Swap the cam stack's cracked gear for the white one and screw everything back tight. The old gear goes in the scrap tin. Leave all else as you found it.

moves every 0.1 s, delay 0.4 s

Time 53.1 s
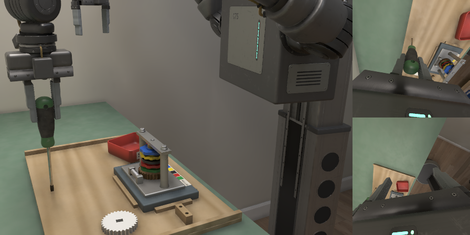C518 R435522528500600500548500588110e480443574 L438555409499600501587500550032e503475403

L518533468
L516537473
L513538477499500500500e507528478
L510539481e505531481
L508538485e503526487
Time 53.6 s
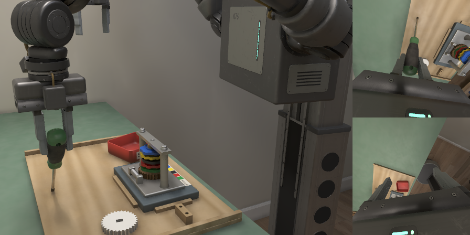C518 R435522528500600500548500588110e480443574 L449566391499600501587500550032e511482385

L506535490e500524492
L504532493e500526493
L502524496
L501517498499500500518
L500508499
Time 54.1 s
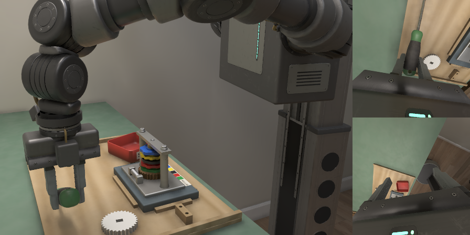C518 R435522528500600500548500588110e480443574 L455586380499600500587500550032e513495376

hold
hold
hold
hold
hold
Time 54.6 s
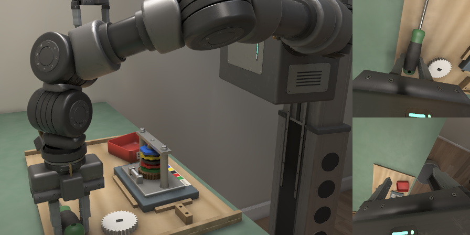C518 R435522528500600500548500588110e480443574 L456596379499600500587501550048e513501375

L501493500
L500486500
L500483500
L501482501500503500500
L502478502500517500500
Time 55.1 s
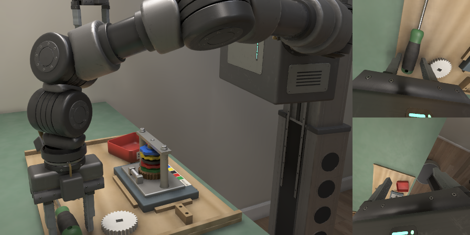C518 R435522528500600500548500588110e480443574 L456595379500600499587501550050e513501375

L503473503500534500470
L506472505500548500500
L509473508500555499500
L513475510500557499500
L515477513500558499500
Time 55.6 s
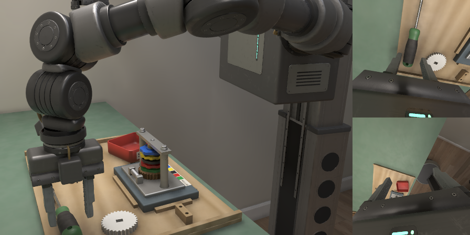C518 R435522528500600500548500588110e480443574 L456586379499600499593501536050e515493375

L517480514500557500500e514481496
L518482516500557500500e514488493
L520485516500558500500
L521487517500558500500
L521489518500558499500
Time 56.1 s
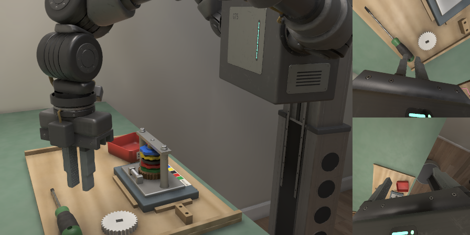C518 R435522528500600500548500588110e480443574 L462573384500600500582500443020e521481375

L521490519500557499500e510491497
L522492519500558499500e511494495
L522494519500558500500e511492496
L522495519500557500500e510489499
L523496519500557500500e509489500
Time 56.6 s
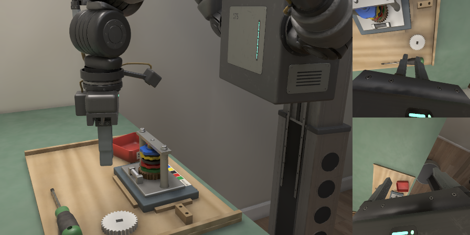C518 R435522528500600500548500588110e480443574 L472566393500600500494499400020e528474372

L523498519500558499500e507491501
L523500520500558499500e505495500
L522504519500557499500e502505496
L521506517500555500500
L516509513500548499500
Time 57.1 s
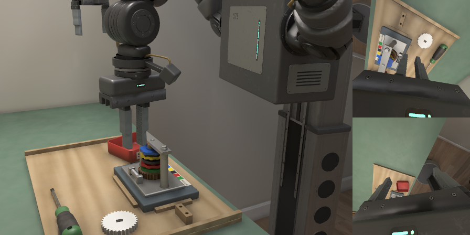C518 R435522528500600500548500588110e480443574 L484563403499600499411499454020e533470371

L510509508500537499500
L504506505500522499500
L501502502
hold
hold
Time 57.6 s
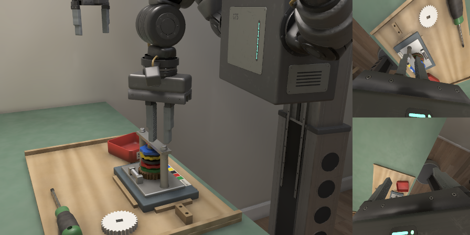C518 R435522528500600500548500588110e481443574 L494566411500600499410500544020e532472370

hold
L500501500500510500500
L500503500500520500500
L501504500500525500500
L501504500500524500480e499500500
L500502500500516500500e500498500
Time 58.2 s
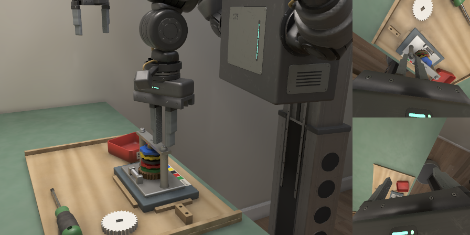C518 R435522528500600500548500588110e481443574 L494567412500600499417500556020e532472371

hold
hold
L500500500500496500500
L500500500500475500500
L500500500500452500500
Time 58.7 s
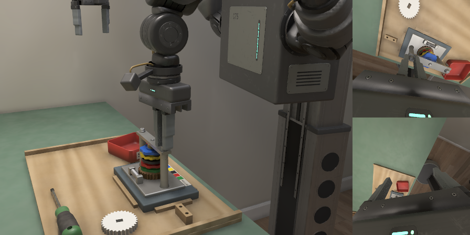C518 R435522528500600500548500588110e480443574 L494568412500600500442500581010e532473370

L500500500500439500500e500501499
L500500500500437500500
L500500500500437501500e501500499
L500500500500437501500
L500500500500437501500
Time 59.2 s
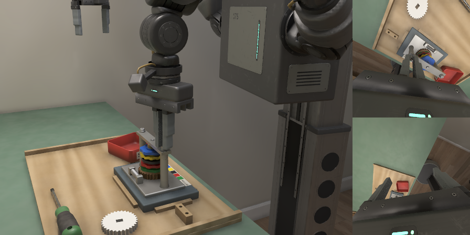C518 R435522528500600500548500588110e480443574 L494568412500600500412500548010e531473370

L500500500500437500500e500501499
L500500500501436500500
L500500500500437500500e501500498
L500500500500437500500
L500500500500436500500
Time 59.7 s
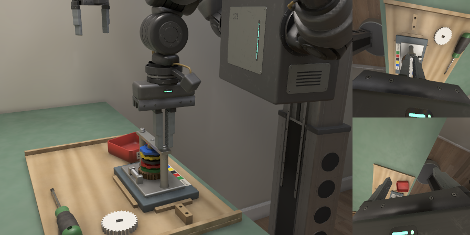C518 R435522528500600500548500588110e480443574 L494568412500600499418500442010e531474370

L500500500500437500500e500500500
L500500500500437500500
L500500500500437500500
L500500500500436500500e500501499
L500500500500436500500
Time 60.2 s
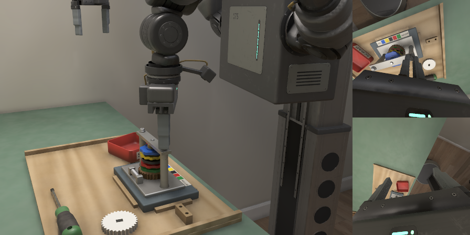C518 R435522528500600500548500588110e480443574 L494568412500600500517500401010e532475369

L500500500500437500500
L500500500500437500500e500501500
L500500500500437500500
L500500500500437500500
L500500500500436500500e500501499
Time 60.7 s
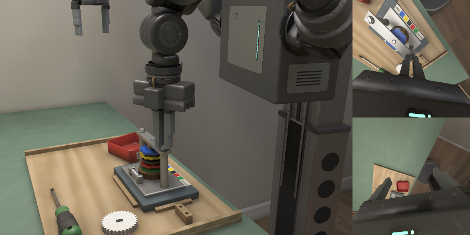C518 R435522528500600500548500588110e480443574 L494568412500600500596500472010e531476369

L500500500500436500500
L500500500500437500500
L500500500500437500500e500501499
L500500500500441500510
L500500500500462500500
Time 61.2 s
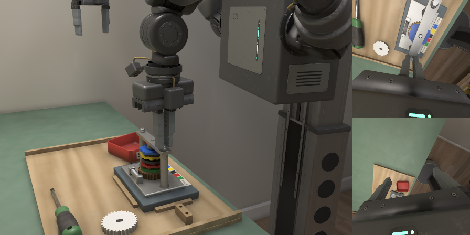C518 R435522528500600500548500588110e480443574 L494568412500600500567500574010e531476368

L500500500500485500500
hold
L501500500500504500500
L501500500500525500500
L500499500500548500500e501497501
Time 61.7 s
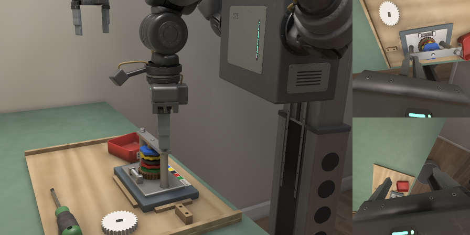C518 R435522528500600500548500588110e480443574 L494568412500600500484500599020e531477368

L500499500500560500500
L500500500500562500500e501496501
L500500500500563500500
L500500500500563500500
L500500500500563500500e500498501
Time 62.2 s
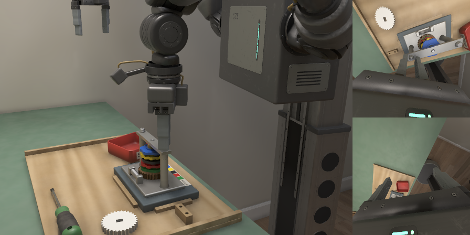C518 R435522528500600500548500588110e480443574 L494568412500600500527500596020e531477368

L500500500500563500500
L500500500499564500500
L500500501499563500500e499497502
L500500500500563500500
L500499500500563500500
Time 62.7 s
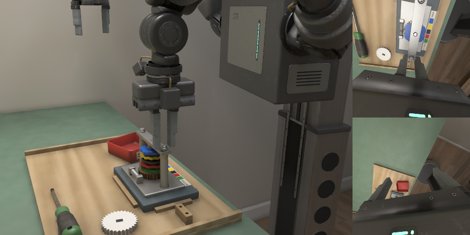C518 R435522528500600500548500588110e480443574 L494568412500600500598500518020e532476369

L501500500500563500500e501497500
L501500500500563500500
L500500500500563500500
L500500500500562500500e501498501
L500500500500563500500
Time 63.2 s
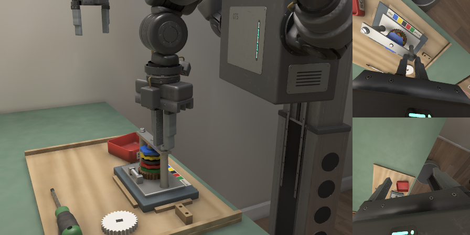C518 R435522528500600500548500588110e480443574 L494568412500600500558500419020e531475369

L500499500500563500500
L500499500500563500500e500498501
L500500500500563500500
L500500500500563500500
L500500500500563500500e500497503
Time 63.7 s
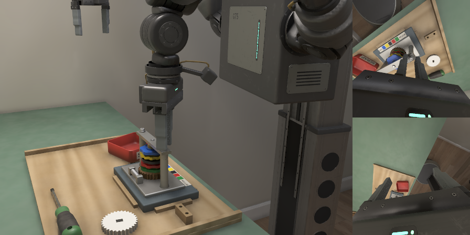C518 R435522528500600500548500588110e480443574 L494568412500600500453500412020e532474369

L500500500500563500500
L500500500500564500500
L500500500499563500500
L500500500499559500500e500497501
L500500500500538500500
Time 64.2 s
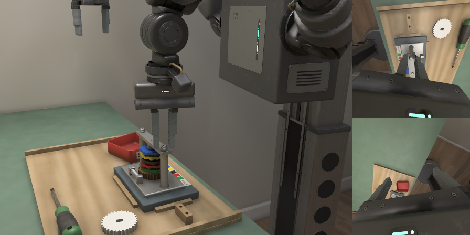C518 R435522528500600500548500588110e480443574 L494568412500600500400500504020e532473370

hold
L501500500500503500500
hold
hold
L500499500500499500480
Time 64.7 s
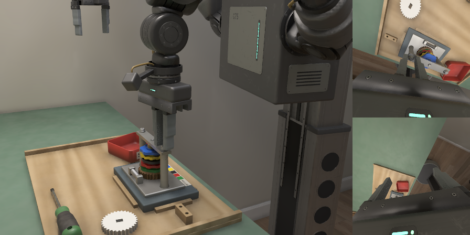C518 R435522528500600500548500588110e480443574 L494568412499600500441500581020e532473370

hold
hold
L500500500
L500500500500487500500
L500500500500463500500
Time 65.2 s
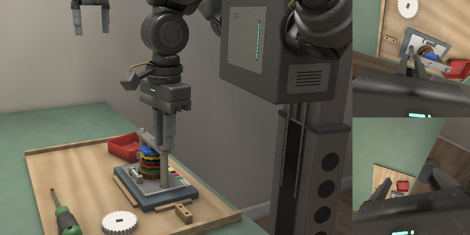C518 R435522528500600500548500588110e480443574 L494568412499600500442500581011e532473370

L500500500500445500500e499500501
L500500500500438500500
L500500500500437500500
L500500500501437500500e500501500
L500500500501437500500
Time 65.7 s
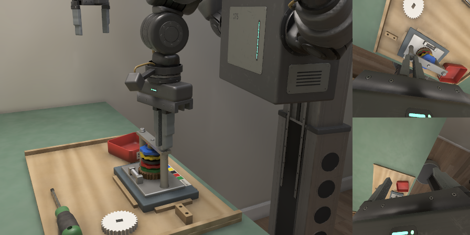C518 R435522528500600500548500588110e480443574 L494568412499600500418500557009e532473370

L500500500500437500500
L500500500500437500500e499501500
L500500500500437500500
L500500500500436500500
L500500500500436500500e500502500
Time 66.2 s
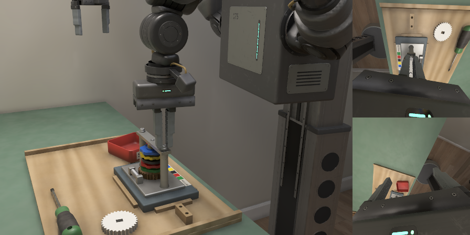C518 R435522528500600500548500588110e480443574 L494568412500600500412500452009e532474370

L500500500500437500500
L500500500500438500500
L500500500500438500500e500500500
L500500500500437500500
L500500500500436500500
